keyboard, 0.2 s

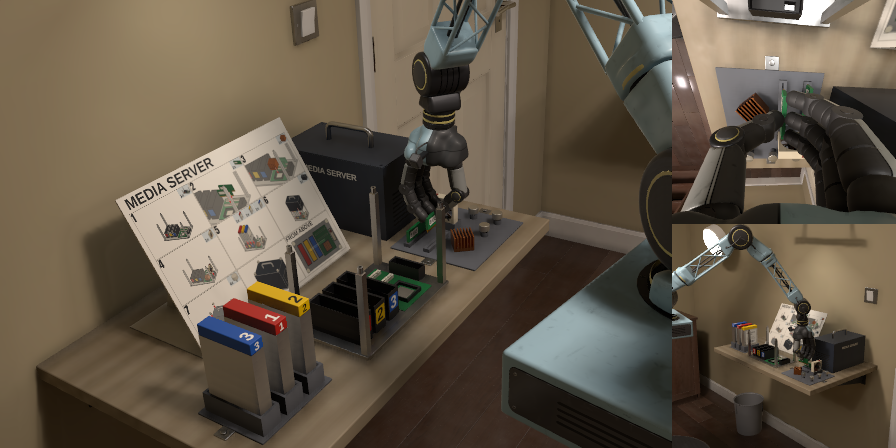R 142 709 1413, -5 100 3, -82 -6 58, 0, tips 0 -12 175, 30 11 177, 0 11 177, -30 11 177. Base. Camera 796, -4 46 89, 100 8 0

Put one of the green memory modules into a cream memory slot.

> a4 r45 s3
